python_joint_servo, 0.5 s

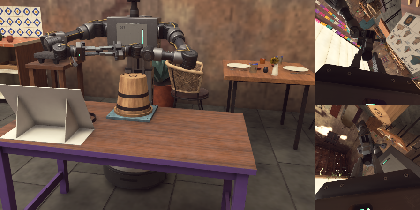R joints 76 39 -73 84 -37 68 7, 520 -100 1120, -43 90 0, -58 -27 -77, 26. L joints 67 28 -80 121 -1 -27 110, 512 -84 1119, 43 -90 1, 70 33 -64, 31. Torso joints 720. Base. Camera 2126 506 1380, -93 -15 -33, -16 99 2
right.servo_j([1.328, 0.682, -1.279, 1.469, -0.649, 1.185, 0.128])
right.gripper.move(0.026)
left.servo_j([1.174, 0.487, -1.390, 2.118, -0.010, -0.471, 1.921])
left.gripper.move(0.031)
torso.move(0.720)
base.move(0.000, 0.000, 0.000)

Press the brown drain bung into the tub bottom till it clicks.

right.servo_j([1.328, 0.682, -1.280, 1.467, -0.649, 1.186, 0.127])
right.gripper.move(0.044)
left.servo_j([1.174, 0.487, -1.389, 2.119, -0.011, -0.472, 1.921])
left.gripper.move(0.000)
